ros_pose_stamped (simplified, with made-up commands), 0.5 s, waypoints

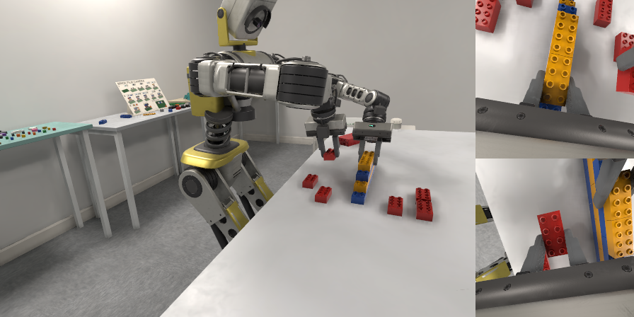R 329 11 86, 12 26 -96, 99 -5 11, 31. L 437 49 58, -4 -61 -79, -100 6 0, 31. Base. Camera 476 -887 373, -45 84 -31, 89 45 -7
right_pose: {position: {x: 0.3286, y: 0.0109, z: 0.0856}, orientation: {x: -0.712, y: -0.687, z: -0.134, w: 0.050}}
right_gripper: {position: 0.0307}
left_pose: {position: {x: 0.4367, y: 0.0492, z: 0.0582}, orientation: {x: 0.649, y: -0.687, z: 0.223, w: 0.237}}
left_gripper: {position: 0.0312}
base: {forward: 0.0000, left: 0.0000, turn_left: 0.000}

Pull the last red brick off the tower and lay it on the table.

right_pose: {position: {x: 0.2868, y: 0.0122, z: 0.0214}, orientation: {x: -0.717, y: -0.684, z: -0.097, w: 0.091}}
right_gripper: {position: 0.0209}
left_pose: {position: {x: 0.4365, y: 0.0495, z: 0.0582}, orientation: {x: 0.649, y: -0.687, z: 0.225, w: 0.238}}
left_gripper: {position: 0.0000}
